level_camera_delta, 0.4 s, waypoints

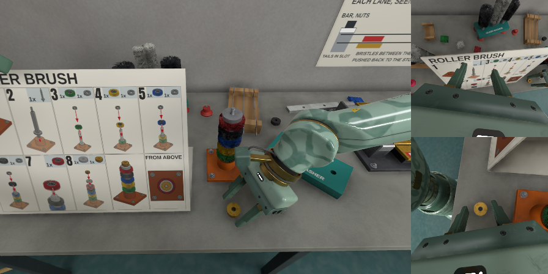R 63 390 169, -50 85 -17, -34 -1 94, 52. L -317 113 262, 16 84 51, 96 0 -29, 55. Base. Head 0 46. Camera 416, 0 72 70, 100 0 0

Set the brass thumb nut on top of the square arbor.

R500506500499499500500 L500500500500501500500 B500501500 E499500
